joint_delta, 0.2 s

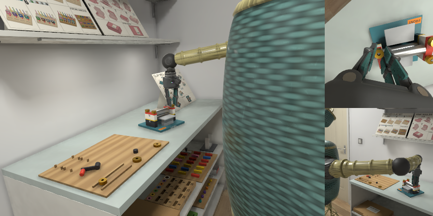R joints 105 50 71 91 -80 -82 -116, 816 -323 123, 0 0 -100, 41 91 0, 22. Torso joints 621. Base. Camera -102 480 395, 76 -60 -24, -63 -77 -7

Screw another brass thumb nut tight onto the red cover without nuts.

R506498491501503505755478 B500500500
